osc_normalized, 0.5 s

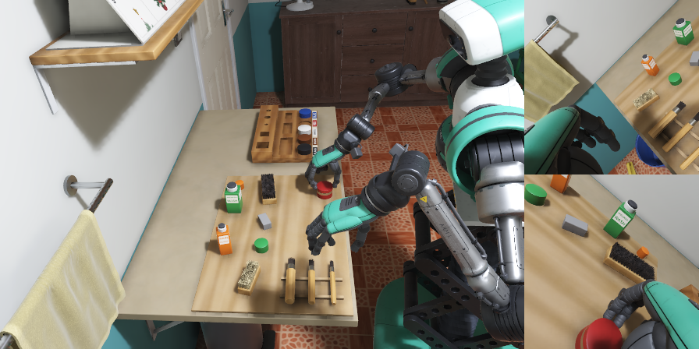R 436 -47 49, 0 1 -100, 99 17 0, 45, tips 14 13 124, 23 73 125, 6 72 125, -10 43 55, -22 42 51. L 334 419 263, 0 -1 -100, -100 2 0, 41, tips 16 -22 124, 21 -67 125, 4 -90 125, -12 -91 122, -27 -92 108. Base. Camera 286 1014 857, 26 -77 -58, -96 -26 -8

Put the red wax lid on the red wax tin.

[0.006, -0.001, -0.054, 0.012, 0.002, -0.001, 0.38, 0.000, 0.000, 0.000, 0.000, 0.000, 0.000, 0.000, 0.000, 0.000, 0.000, 0.000, 0.000, 0.000, 0.000, 0.000, 0.000, 0.000, 0.000, 0.000, 0.000, 0.000, 0.14, 0.000, 0.000, 0.000, 0.000, 0.000, 0.000, 0.000, 0.000, 0.000, 0.000, 0.000, 0.000, 0.000, 0.000, 0.000, 0.000, 0.000, 0.000]
